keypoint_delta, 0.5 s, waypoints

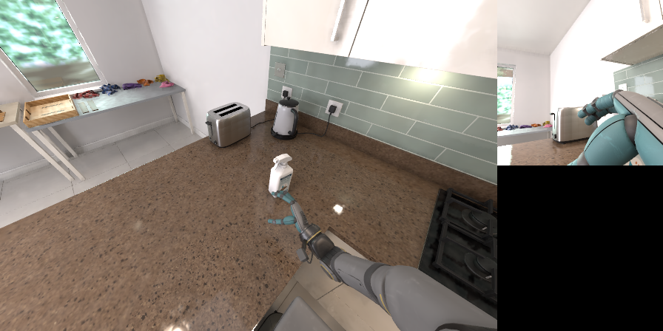R 81 466 301, -81 37 44, 18 -57 80, 75, tips 13 -5 105, 18 83 105, 3 83 105. Base. Head 46 43. Camera 619, 0 68 73, 100 0 0

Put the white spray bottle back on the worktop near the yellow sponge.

R527493513489452550554503538t500501500i500500500m500500500 B500500500 E500500
